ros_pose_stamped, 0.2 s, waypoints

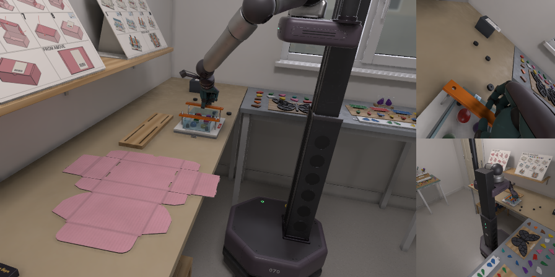R 428 6 856, -1 -1 -100, -2 -100 1, 8, tips 19 30 106, 18 62 107, 6 45 63, -10 43 56, -22 41 51. Base. Camera 188 1274 1294, 15 -90 -42, -98 -20 7
pose: {position: {x: 0.4285, y: 0.0058, z: 0.8560}, orientation: {x: 1.000, y: -0.012, z: -0.003, w: 0.005}}
gripper: {position: 0.0084}
thumb: {thumb_x: 0.0192, thumb_y: 0.0299, thumb_z: 0.1060}
index: {index_x: 0.0182, index_y: 0.0618, index_z: 0.1069}
middle: {middle_x: 0.0064, middle_y: 0.0449, middle_z: 0.0627}
ring: {ring_x: -0.0102, ring_y: 0.0429, ring_z: 0.0560}
little: {little_x: -0.0217, little_y: 0.0414, little_z: 0.0513}
base: {forward: 0.0000, left: 0.0000, turn_left: 0.000}

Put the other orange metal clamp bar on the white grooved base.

pose: {position: {x: 0.4280, y: 0.0058, z: 0.8518}, orientation: {x: 1.000, y: -0.012, z: 0.011, w: 0.004}}
gripper: {position: 0.0000}
thumb: {thumb_x: 0.0188, thumb_y: 0.0339, thumb_z: 0.1045}
index: {index_x: 0.0197, index_y: 0.0540, index_z: 0.1037}
middle: {middle_x: 0.0064, middle_y: 0.0449, middle_z: 0.0626}
ring: {ring_x: -0.0105, ring_y: 0.0424, ring_z: 0.0564}
little: {little_x: -0.0210, little_y: 0.0405, little_z: 0.0522}
base: {forward: 0.0000, left: 0.0001, turn_left: 0.000}
